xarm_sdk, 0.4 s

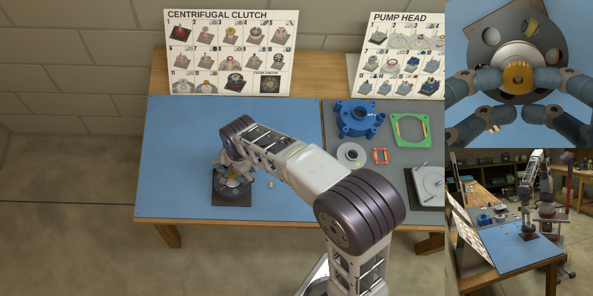R 749 -116 107, 2 1 -100, 97 24 2, 22, tips 19 -20 130, 18 19 131, -18 9 128, -18 -10 128. Base. Camera 518 217 1199, 26 -31 -92, -77 -64 0
arm.set_servo_cartesian([749.3, -115.6, 107.0, 179.0, -0.2, 103.7])
arm.set_gripper_position(152)
arm.move_thumb(18.9, -19.7, 130.3)
arm.move_index(18.4, 18.8, 131.5)
arm.move_middle(-18.4, 9.4, 127.7)
arm.move_ring(-18.4, -10.0, 128.0)
base.move(0.0, 0.0, 0.0)

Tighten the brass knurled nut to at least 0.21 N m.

arm.set_servo_cartesian([732.9, -110.8, 106.4, 179.6, -0.9, 51.7])
arm.set_gripper_position(51)
arm.move_thumb(18.9, -13.2, 127.8)
arm.move_index(18.4, 6.3, 125.0)
arm.move_middle(-18.4, 6.8, 126.2)
arm.move_ring(-18.4, -7.4, 126.5)
base.move(0.1, 0.0, 0.0)
